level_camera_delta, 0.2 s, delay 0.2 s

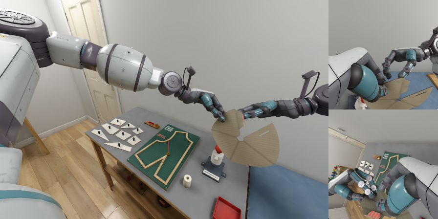R 307 245 396, -95 22 -23, -8 56 83, 23, tips 21 37 153, 30 79 154, 6 80 154. L 236 249 401, 59 54 -60, -65 -13 -75, 0, tips 19 -47 153, 26 -62 154, 6 -66 154. Base. Camera 649, 0 48 88, 100 0 0

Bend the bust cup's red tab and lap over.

R496482463505512492501t500500500m500500500 L500500500500500500501t504480493i503517493m500506497 B500500500
